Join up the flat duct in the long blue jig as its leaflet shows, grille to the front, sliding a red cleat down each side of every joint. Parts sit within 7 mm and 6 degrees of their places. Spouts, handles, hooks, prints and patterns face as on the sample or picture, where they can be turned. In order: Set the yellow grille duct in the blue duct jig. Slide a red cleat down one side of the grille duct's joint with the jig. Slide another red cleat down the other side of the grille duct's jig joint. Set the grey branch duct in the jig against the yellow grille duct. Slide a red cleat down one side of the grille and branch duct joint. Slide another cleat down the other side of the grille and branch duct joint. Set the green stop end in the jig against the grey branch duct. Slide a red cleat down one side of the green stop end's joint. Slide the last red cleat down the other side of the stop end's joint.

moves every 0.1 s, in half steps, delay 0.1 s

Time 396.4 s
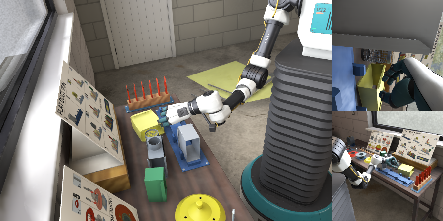C534 R483666471442557558423485438019t515529625i524564625m506564625r491540566l479539560e586644513

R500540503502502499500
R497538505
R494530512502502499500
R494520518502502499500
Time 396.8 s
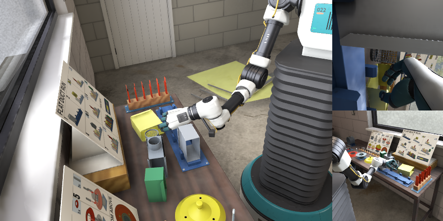C534 R482675472443557559422486439019t515529625i524564625m506564625r491540566l479539560e585644514

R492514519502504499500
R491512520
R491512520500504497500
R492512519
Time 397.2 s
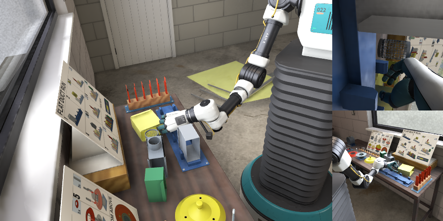C534 R480678476445557561421487440019t515529625i524564625m506564625r491540566l479539560e583644515

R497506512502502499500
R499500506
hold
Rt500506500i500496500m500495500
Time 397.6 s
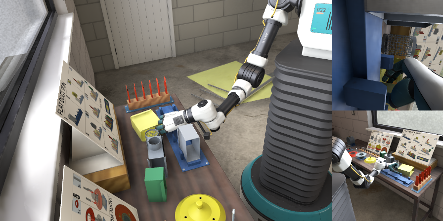C534 R479680478446557562420488441019t515529625i524564625m506564625r491540566l479539560e583643515

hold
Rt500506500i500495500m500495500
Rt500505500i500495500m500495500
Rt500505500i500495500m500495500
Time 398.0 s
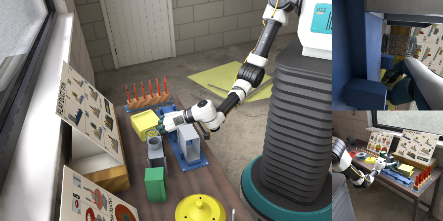C534 R479680478446557562420488441007t516536625i524559625m506558626r491540566l479539560e583643515

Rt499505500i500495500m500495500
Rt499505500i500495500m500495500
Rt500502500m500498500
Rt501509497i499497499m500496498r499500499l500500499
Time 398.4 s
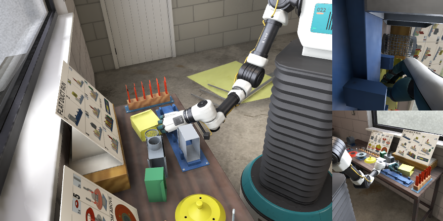C534 R479680478446557562420488441000t515539625i524553626m506553626r491540566l479539560e583643515

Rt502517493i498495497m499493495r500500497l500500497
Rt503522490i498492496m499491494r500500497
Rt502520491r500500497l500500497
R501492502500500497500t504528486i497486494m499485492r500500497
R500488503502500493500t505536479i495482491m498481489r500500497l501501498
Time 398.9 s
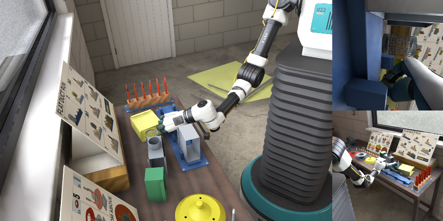C534 R479680478446557562420489441000t515542624i524554625m506554625r490540562l479539556e583643515

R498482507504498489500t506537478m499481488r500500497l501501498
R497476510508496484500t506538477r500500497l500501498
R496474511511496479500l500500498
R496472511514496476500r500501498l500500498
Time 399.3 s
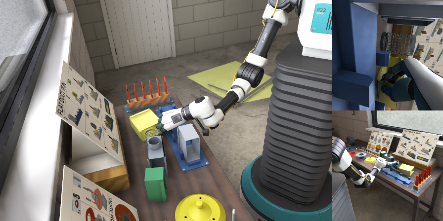C534 R478678480451559564420498440000t516543624i526553625m507553625r491540559l479541553e581642515

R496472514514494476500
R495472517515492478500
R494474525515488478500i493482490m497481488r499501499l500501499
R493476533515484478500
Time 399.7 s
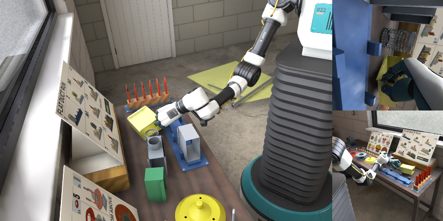C534 R477673483457560568425518437000t516543624i526553625m507553625r491541557l479540552e577640515

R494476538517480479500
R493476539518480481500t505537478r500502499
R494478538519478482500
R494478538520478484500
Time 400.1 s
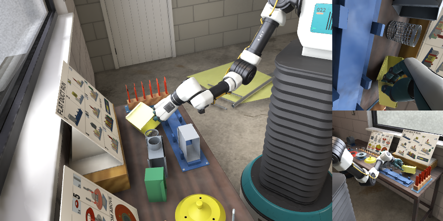C534 R475669490457558569438536430000t516543624i524553625m507553625r490542556l478541551e572639520

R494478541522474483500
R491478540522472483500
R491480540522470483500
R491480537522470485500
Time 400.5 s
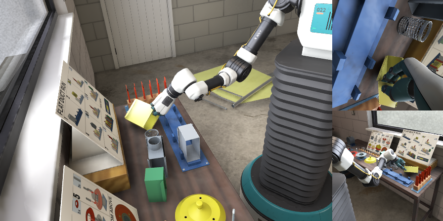C534 R473665498451554568457553427000t516543624i524553625m507553625r490543556l478541551e568638527

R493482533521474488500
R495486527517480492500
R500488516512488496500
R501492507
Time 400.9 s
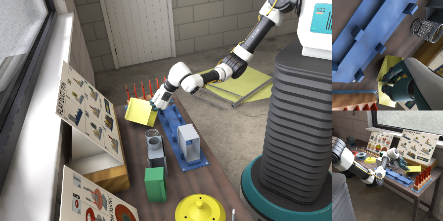C534 R471663504443549566474565429000t516543624i524553624m507553625r490543556l478541551e566637531

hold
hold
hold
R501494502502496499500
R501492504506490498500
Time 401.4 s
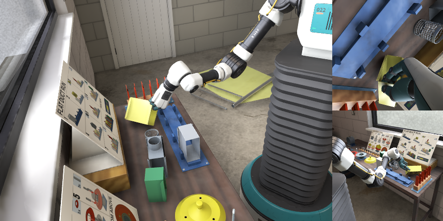C534 R471663505443548566475567430000t516543624i524553624m507553625r490543556l478541551e566637531

R498490507512486496500
R496490508516482495500
R495488509518478494500
R496488508521478494500
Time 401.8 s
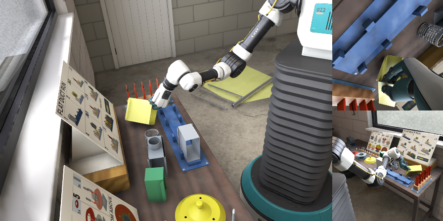C534 R470661506437545564485573434000t515543624i524553624m507553625r490543556l478541551e565636532

R495488504523480494500
R496488495528484493500
R496490488531488494500i496483491m498480487
R498492481532490492500
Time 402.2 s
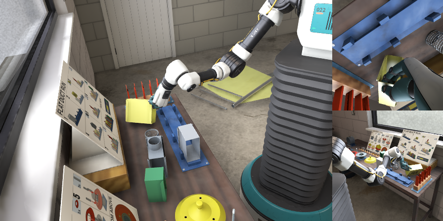C534 R468660506431537562497584446000t515543624i524553624m507553625r490543556l478541551e564635526

R497494477533494494500
R496496472535496493500
R496500470535498493500
R497502467533498494500
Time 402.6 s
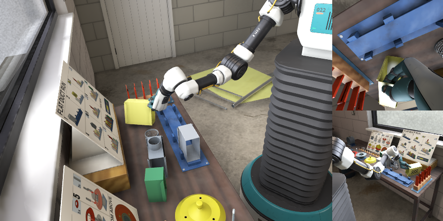C534 R466659501430525567504595468000t515543624i520553624m506553625r490543556l478541551e563629512

R499504473529500495500
R501504479520500497500
R503502490512500498500
R503500498
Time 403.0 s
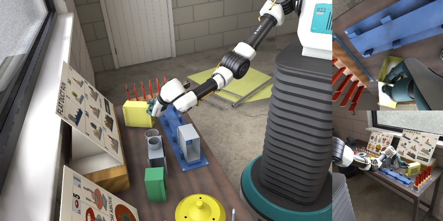C534 R465659496431515570507599486000t515543624i520553624m506553625r490543556l478541551e561622502

Rt504537478
hold
hold
Rt502520491i501490496m500489494
Rt501500500i500500501m500499500
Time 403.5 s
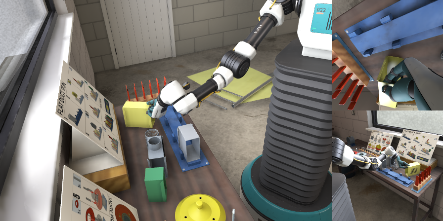C534 R465659496430514570507599487000t515543624i520553624m506553625r490543556l478541551e561622502

Rt500498500i499502500m499502500
Rt500497500i498504500m499504500
Rt500489499i499512500m499511500r500499502l500499501
Rt500488499i502511500m500510500r500500504l501497503
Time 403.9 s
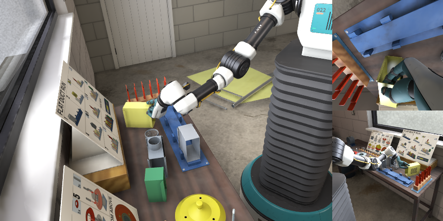C534 R466660496430515570507599487002t515538624i519556625m506556625r490543556l478541551e561622502

Rt500491500i503505501r500498505l500498505
Rt500497501i503501501m501503500r500498509
Ri502499500m501501500r500498506l500500502
Rt500501500l501500502
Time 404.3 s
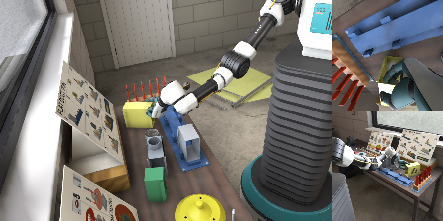C534 R465660496430515570507599487021t515528624i522564626m506565625r490540564l478539556e561622502

Rt500501500i501500500m500499500
Rl500500502
Rl500500502
R504496499
R513494490
R521494481l500500501
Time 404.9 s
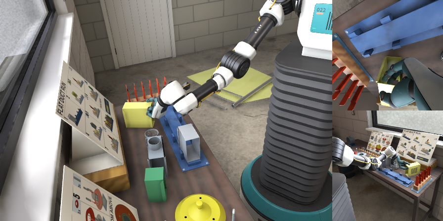C534 R466660496431515570507599487020t515529625i524564625m506564625r490540566l479539559e562622502

R527494476
R529494475
R526488475
R524484479
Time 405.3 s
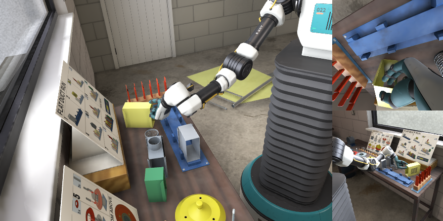C534 R470659491430515570507599486020t515529625i524564626m506564625r490540566l478539560e565624500

R516486488
R509492495
hold
hold
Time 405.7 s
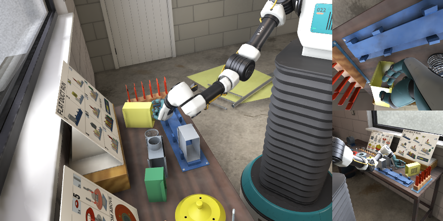C534 R473658489430515570507599487020t515529625i524564626m506564625r490540566l478539560e566624499

R504492502495502497500t500495500i500506500m500506500
R507488502489506493500t500483500i500518500m500518500
R511482504484512490500t500476500i500524500m500524500
R515478506479516486500
R516474508473518485500
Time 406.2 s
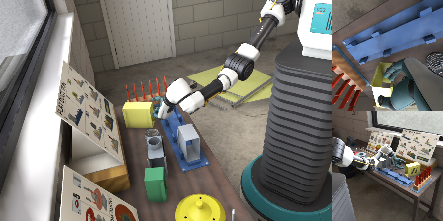C534 R474656489436524572512597478059t515510625i524584626m506584625r490540566l478539560e564623500

R517474509470518485500m500502500
R519474511470518485500
R517476509472518487500
R516476510470518488500
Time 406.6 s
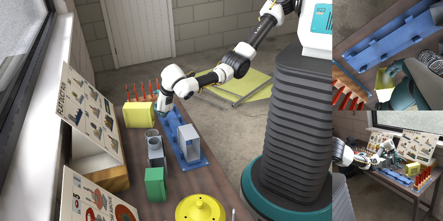C534 R477653491448545573517589458070t515504625i524589626m506589625r490540566l478539560e560622504

R513476510470518488500
R506478511470516491500
R497480510470516491500
R485484510468516492500
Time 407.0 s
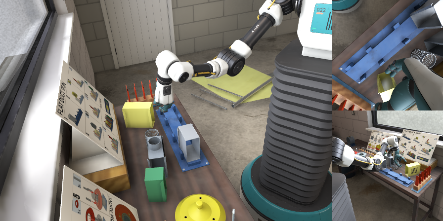C534 R479650493460563567517577438070t515504625i524589626m506589625r490540566l478539560e556621511

R475486510468516492500
R466490509468516495500
R461490508469516496500
R459492509468516498500
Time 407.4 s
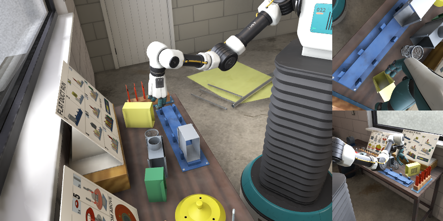C534 R474649494471578555513560421070t515504625i524589626m506589625r490540566l478539560e549616518

R459492509468516498500
R461492508467514500500
R461492508468514502500
R462494510468514502500
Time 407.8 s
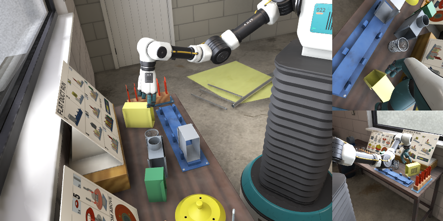C534 R465648495477589539505541409070t515504625i524589626m506589625r490540566l478539560e544611525

R462494510468514502500
R463498509468512505500
R466502509469512506500
R472508510471512508500
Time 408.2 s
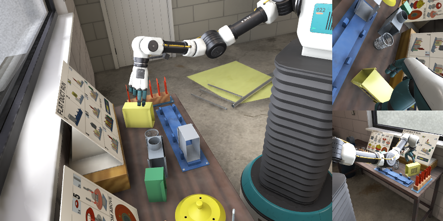C534 R457649496478595521495520402070t515504625i524589626m506589625r490540566l478539560e542607530

R479512509472512507500
R486514508477510506500
R492512506484506505500
R497504502491504505500
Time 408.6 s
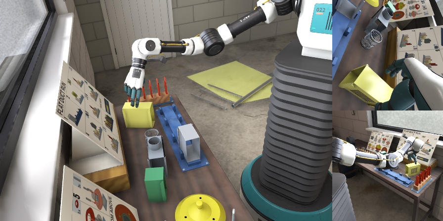C534 R452652497475597506487502401070t515504625i524589626m506589625r490540566l478539560e542608537

hold
hold
R506496501
hold
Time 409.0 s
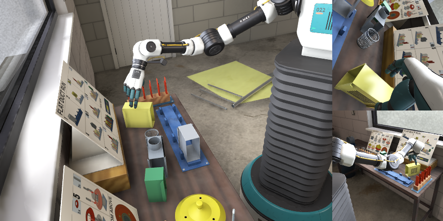C534 R451653497474596503486500401070t515504625i524589626m506589625r490540566l478539560e542609538

R507504502500498500500
R507516502502498499500
R507530502502498499500
R506536501
R504538499
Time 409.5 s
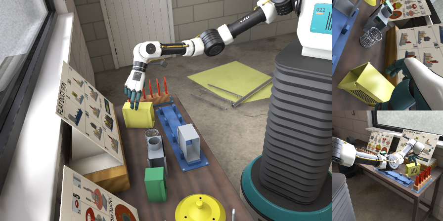C534 R452657497475597504487500401070t515504625i524589626m506589625r490540566l478539560e542609536

R504534499
R506524501
R506510501
hold
